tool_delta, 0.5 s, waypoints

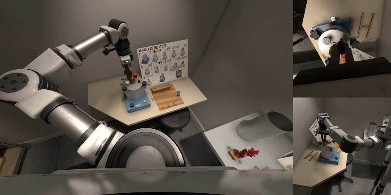R -118 396 470, 0 100 0, -32 0 95, 15. Base. Head -1 55. Camera 624, 0 82 57, 100 0 0

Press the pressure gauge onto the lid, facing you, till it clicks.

R500500501499500500516 B500500500 E500500
